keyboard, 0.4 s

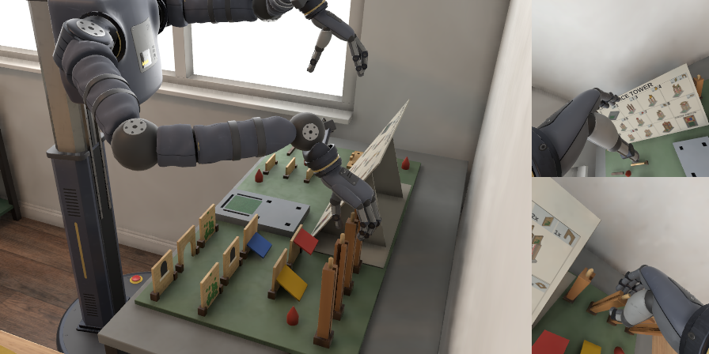R 184 605 904, 0 100 0, 93 0 -38, 34, tips 15 23 124, 21 71 125, 4 71 125, -12 72 122, -28 74 109. L 172 383 1235, 0 100 0, -99 0 17, 96, tips 15 12 123, 21 -106 124, 4 -106 125, -13 -107 122, -28 -104 102. Base. Camera 784, 1 48 88, 100 -2 0

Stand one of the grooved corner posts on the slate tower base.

R> f1 x9 thumb 0 6 0 index 0 -4 0 middle 0 -3 0 ring 0 -5 0 little 0 -6 0
